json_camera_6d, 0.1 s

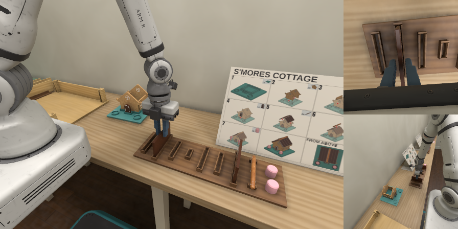R -35 62 601, 2 85 52, 91 20 -35, 17. Camera 448, -1 -85 -52
{"arm": {"position": [-0.035, 0.062, 0.601], "rotation": [0.406, -0.486, 0.774, 0.914, 0.198, -0.355], "gripper": 0.017}}

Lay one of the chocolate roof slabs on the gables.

{"arm": {"position": [-0.035, 0.062, 0.601], "rotation": [0.406, -0.490, 0.771, 0.914, 0.193, -0.358], "gripper": 0.014}}
